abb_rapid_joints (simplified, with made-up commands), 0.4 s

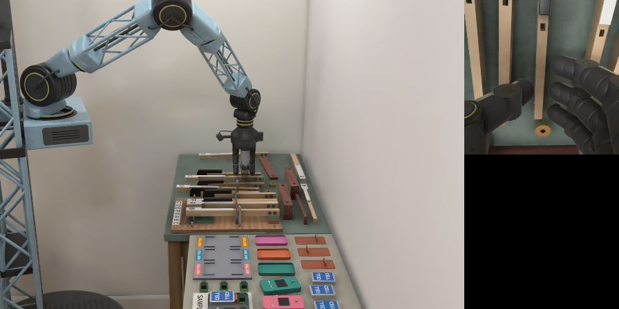R joints 37 55 39 105 -50 37 -42, 710 -75 66, 2 6 -100, 29 95 6, 14, tips 0 -20 176, 30 18 178, 0 18 178, -30 18 178. Torso joints 581. Camera 5 -2009 833, 30 90 -32, 95 -32 0
MoveAbsJ [36.8,55.2,38.7,104.8,-49.5,37.3,-42.5], v10, fine, tool0;
g_MoveTo 14.4;
Set_thumb [0.0,-20.1,175.6];
Set_index [30.3,17.9,177.8];
Set_middle [0.0,17.6,177.9];
Set_ring [-30.3,18.2,177.8];
Set_torso [581.4];

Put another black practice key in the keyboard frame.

MoveAbsJ [35.3,57.2,36.6,104.3,-50.9,35.2,-41.4], v80, fine, tool0;
g_MoveTo 14.7;
Set_thumb [0.0,-20.4,175.3];
Set_index [30.3,18.1,177.7];
Set_middle [0.0,18.1,177.8];
Set_ring [-30.3,18.3,177.8];
